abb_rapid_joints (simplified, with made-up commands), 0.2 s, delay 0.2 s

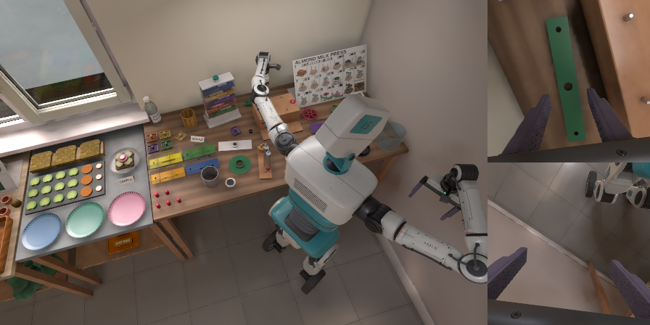R joints 1 108 31 126 -56 103 -135, 281 -339 262, 0 0 -100, 0 100 0, 128. L joints 110 72 -123 36 105 -87 105, 379 733 90, -1 0 -100, -59 -81 1, 57. Torso joints 389. Base. Camera -564 -252 1391, 32 44 -84, 75 -66 -5
T_ROB_R: MoveAbsJ [1.1,108.1,31.1,126.1,-55.6,103.1,-134.9], v10, fine, tool0;
T_ROB_R: g_MoveTo 128.0;
T_ROB_L: MoveAbsJ [109.7,72.1,-123.3,35.6,105.1,-86.9,105.1], v10, fine, tool0;
T_ROB_L: g_MoveTo 57.1;
Set_torso [388.6];
Set_base [0.0,0.0,0.0];

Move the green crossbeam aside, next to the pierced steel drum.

T_ROB_L: MoveAbsJ [102.3,72.6,-121.8,36.1,108.6,-81.3,104.9], v150, fine, tool0;
